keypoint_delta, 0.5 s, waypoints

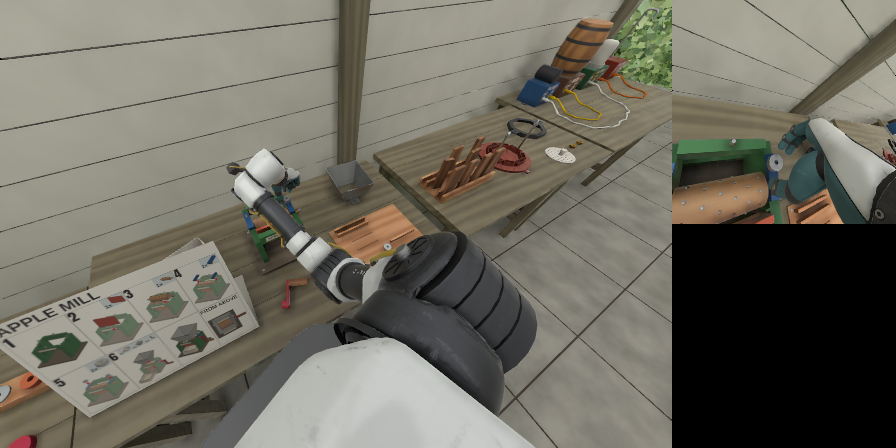R -170 549 556, 0 100 0, 10 0 99, 42, tips 15 18 124, 23 76 125, 6 75 125, -10 41 64, -22 40 58. Base. Head -50 51. Camera 1495, 1 79 62, 100 -1 0

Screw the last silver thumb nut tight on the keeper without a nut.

R500493500501500496501500505t500500500i500500500m500500500r500499501l501499502 B500500500 E500500
